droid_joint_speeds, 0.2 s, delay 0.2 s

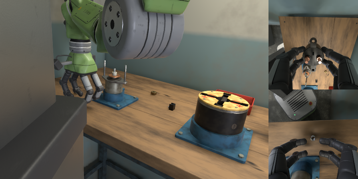R joints -35 -3 17 84 137 123 113, 389 20 21, 0 0 -100, 50 87 0, 30, tips 18 -23 131, 18 23 131, -18 23 131, -18 -23 131. L joints -13 27 21 66 64 -153 -132, 587 80 191, 0 1 -100, 87 -49 0, 43, tips 19 29 146, 18 -29 146, -18 -29 146, -18 29 146. Torso joints 778. Camera -175 -173 274, 94 6 -34, 9 -99 7

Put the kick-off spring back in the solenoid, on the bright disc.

[0.01, 0.03, -0.06, -0.06, 0.07, -0.13, 0.06, 0.77, 0.000, 0.000, 0.000, 0.000, 0.000, 0.000, 0.000, 0.000, 0.000, 0.000, 0.000, 0.000, 0.00, 0.00, 0.00, 0.00, 0.00, 0.00, 0.00, 0.78, 0.000, 0.000, 0.000, 0.000, 0.000, 0.000, 0.000, -0.009, 0.005, 0.000, 0.005, 0.005, 0.000]
